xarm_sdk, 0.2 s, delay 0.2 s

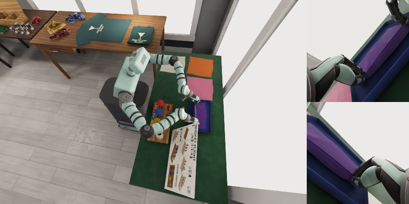R 700 -242 31, 25 -2 -97, 97 -8 25, 0, tips 14 34 103, 17 45 105, 4 46 104. L 698 -48 31, 24 -2 -97, -97 9 -24, 0, tips 14 -31 104, 22 -40 105, 4 -39 105. Base. Camera 517 -686 1129, -16 46 -87, 98 21 -6
right.set_servo_cartesian([699.8, -241.8, 31.1, 165.7, -0.3, 85.1])
right.set_gripper_position(0)
right.move_thumb(13.9, 33.5, 102.9)
right.move_index(17.4, 45.2, 104.6)
right.move_middle(3.8, 45.9, 104.4)
left.set_servo_cartesian([697.9, -47.8, 31.2, -165.9, 0.2, -95.3])
left.set_gripper_position(0)
left.move_thumb(14.0, -30.9, 104.5)
left.move_index(22.2, -39.8, 104.8)
left.move_middle(4.5, -38.9, 105.3)
base.move(0.0, 0.0, 0.0)

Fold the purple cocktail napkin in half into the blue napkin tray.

right.set_servo_cartesian([694.6, -241.7, 23.1, 167.6, -0.1, 85.1])
right.move_thumb(14.4, 44.2, 98.4)
right.move_index(16.9, 37.1, 101.1)
right.move_middle(3.9, 42.3, 102.6)
left.set_servo_cartesian([692.7, -47.3, 22.2, -167.8, 0.4, -95.3])
left.move_thumb(14.3, -47.1, 98.1)
left.move_index(15.8, -28.9, 100.2)
left.move_middle(4.1, -34.2, 102.5)
base.move(0.1, 0.0, 0.0)
